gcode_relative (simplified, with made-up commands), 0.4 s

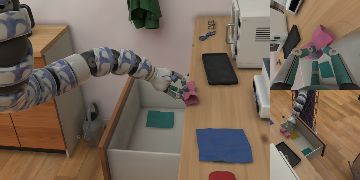R 706 -67 926, 72 -31 -62, -57 24 -79, 3, tips 0 -6 145, 10 6 147, -9 6 147. Camera -8 -840 1557, 47 73 -50, 81 -58 -8

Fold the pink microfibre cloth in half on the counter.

G91 G1 X2.9 Y-2.3 Z3.5 A0.2 B-3.0 C-3.6 S0.2
